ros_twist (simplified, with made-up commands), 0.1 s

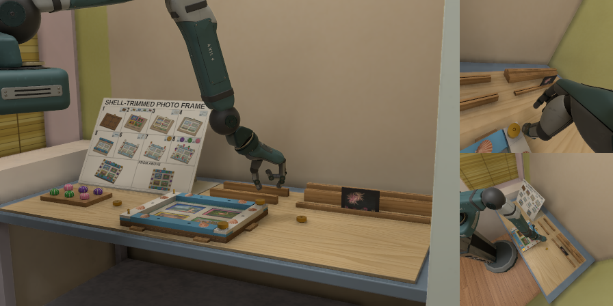R 661 -95 900, 20 23 -95, 85 -53 5, 23, tips 15 20 124, 15 73 125, 6 43 74. Base. Camera -268 -1136 1259, 60 78 -19, 79 -61 -1

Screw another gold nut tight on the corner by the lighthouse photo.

twist: {linear: {x: 0.036, y: -0.075, z: -0.033}, angular: {x: -0.67, y: 0.13, z: 0.66}}
gripper: {position: 0.023}
thumb: {thumb_x: 0.000, thumb_y: 0.000, thumb_z: 0.000}
index: {index_x: 0.000, index_y: 0.000, index_z: 0.000}
middle: {middle_x: 0.000, middle_y: 0.000, middle_z: 0.000}
cmd_vel: {linear: {x: 0.000, y: 0.000}, angular: {z: 0.00}}
